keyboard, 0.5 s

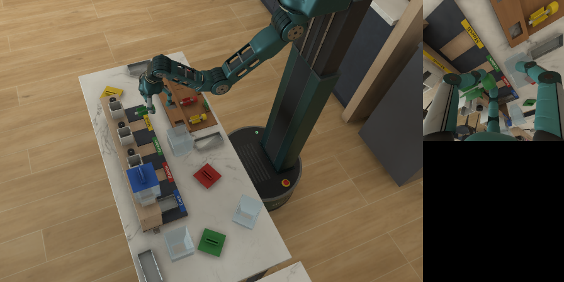R -163 1146 918, 6 99 -15, 78 -14 -60, 51, tips 0 -24 152, 47 27 153, -19 11 153. Base. Camera 1347, 5 83 55, 100 -6 0

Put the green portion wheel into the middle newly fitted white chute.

> a45 r35 s80 x15
